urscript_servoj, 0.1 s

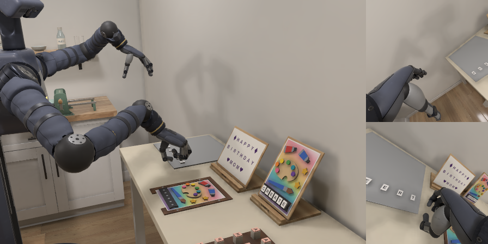R joints 45 55 -54 115 34 -79 64, 536 -268 31, 0 0 -100, 98 -21 0, 9, tips 17 30 106, 18 65 108, 6 43 74, -10 40 66, -21 39 60. L joints 98 49 -71 120 72 -96 67, 498 168 280, 0 0 -100, -100 0 0, 96, tips 15 12 123, 21 -106 124, 4 -106 125, -13 -107 122, -28 -104 102. Torso joints 633. Camera 254 -1282 495, 28 91 -29, 95 -30 -4
servoj([0.7773, 0.9658, -0.9431, 2.0083, 0.5882, -1.3866, 1.1133]) # right
rq_move(230) # right
set_thumb([0.017, 0.030, 0.106]) # right
set_index([0.018, 0.065, 0.108]) # right
set_middle([0.006, 0.043, 0.074]) # right
set_ring([-0.010, 0.040, 0.066]) # right
set_little([-0.021, 0.039, 0.060]) # right
servoj([1.7054, 0.8476, -1.2408, 2.0923, 1.2508, -1.6773, 1.1716]) # left
rq_move(0) # left
set_thumb([0.015, 0.012, 0.123]) # left
set_index([0.021, -0.106, 0.124]) # left
set_middle([0.004, -0.106, 0.125]) # left
set_ring([-0.013, -0.107, 0.122]) # left
set_little([-0.028, -0.104, 0.102]) # left
set_torso([0.633])

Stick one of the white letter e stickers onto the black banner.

servoj([0.8169, 0.8368, -0.9796, 1.9694, 0.5612, -1.4077, 1.0549]) # right
rq_move(229) # right
set_thumb([0.018, 0.029, 0.107]) # right
set_little([-0.021, 0.039, 0.059]) # right
